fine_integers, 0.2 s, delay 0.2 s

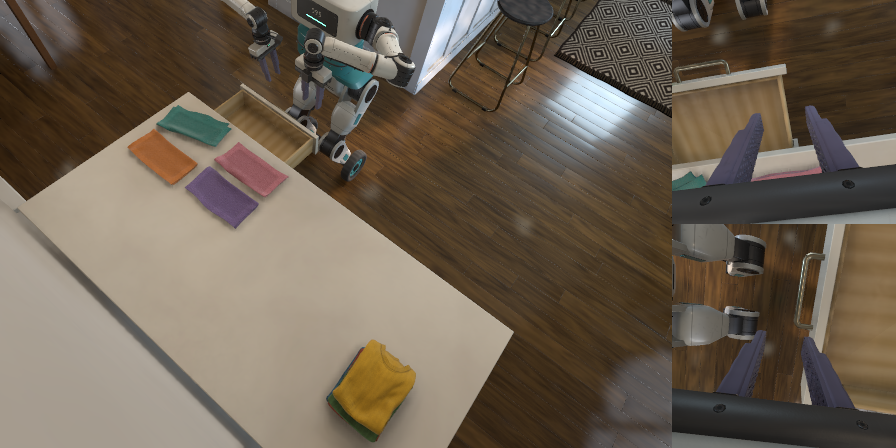R 326 -81 881, -9 15 -98, 100 -2 -10, 45. L 422 211 1001, 0 0 -100, 3 100 0, 53. Base. Camera 1310 903 2128, -42 -23 -88, -62 78 9
32628,-8071,88126,-21225,-20697,-621,4475,42246,21147,100074,-439,-31375,37,5281,0,0,0

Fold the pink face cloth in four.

34080,-9250,89239,-19368,-22766,-548,5275,42246,21144,100071,-441,-31375,37,5281,-1,0,0
